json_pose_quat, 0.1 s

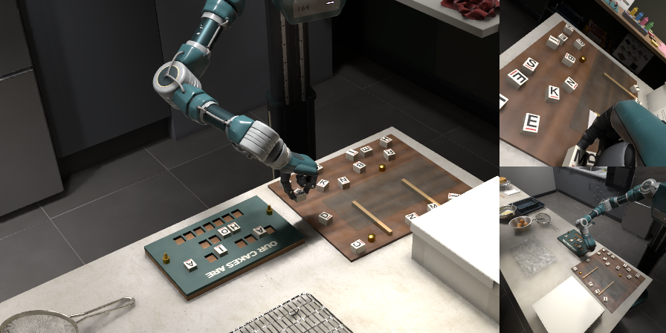R 486 -183 85, 1 0 -100, -18 98 0, 12, tips 15 27 124, 16 65 125, 7 44 67, -10 40 59, -21 40 54. Base. Camera 1990 -693 1268, -80 21 -57, 30 95 -7
{"arm": {"position": [0.486, -0.183, 0.085], "rotation": [0.005, -0.089, 0.996, 0.001], "gripper": 0.012, "thumb": [0.015, 0.027, 0.124], "index": [0.016, 0.065, 0.125], "middle": [0.007, 0.044, 0.067], "ring": [-0.010, 0.040, 0.059], "little": [-0.021, 0.040, 0.054]}, "base": [0.000, 0.000, 0.000]}

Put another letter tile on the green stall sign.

{"arm": {"position": [0.489, -0.223, 0.087], "rotation": [0.004, 0.038, 0.999, 0.002], "gripper": 0.000, "thumb": [0.016, 0.039, 0.121], "index": [0.017, 0.053, 0.122], "middle": [0.007, 0.044, 0.065], "ring": [-0.010, 0.041, 0.058], "little": [-0.021, 0.040, 0.053]}}
